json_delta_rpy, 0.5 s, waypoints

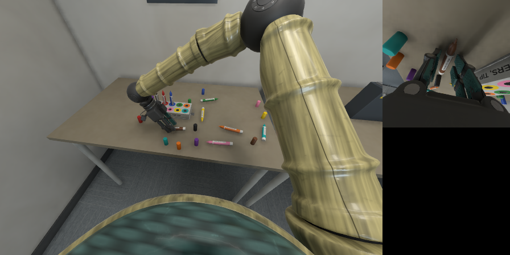R 587 190 29, 6 -50 -87, 99 13 -1, 33. Base. Camera 130 12 518, 68 10 -72, 14 -99 0

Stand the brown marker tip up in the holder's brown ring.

{"arm": {"position": {"x": 1.5, "y": 0.2, "z": 5.3}, "rotation": {"roll": 0.1, "pitch": -0.1, "yaw": 0.0}, "grip": 0.00}, "base": {"forward": 0.1, "left": 0.0, "turn_left": 0.0}}
